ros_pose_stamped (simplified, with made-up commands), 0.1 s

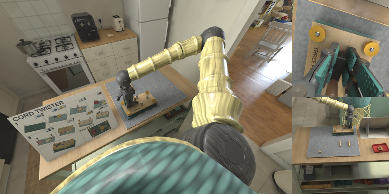R 539 -212 994, 0 0 -100, 99 -11 0, 17. Base. Head -36 50. Camera 112 -46 1593, 52 -38 -76, -59 -81 0
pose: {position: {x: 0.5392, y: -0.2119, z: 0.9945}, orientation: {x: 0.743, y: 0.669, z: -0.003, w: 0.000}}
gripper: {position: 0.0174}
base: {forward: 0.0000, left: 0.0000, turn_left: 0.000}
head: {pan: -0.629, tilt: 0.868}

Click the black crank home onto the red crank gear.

pose: {position: {x: 0.5386, y: -0.2118, z: 0.9887}, orientation: {x: 0.743, y: 0.669, z: -0.001, w: -0.001}}
gripper: {position: 0.0000}
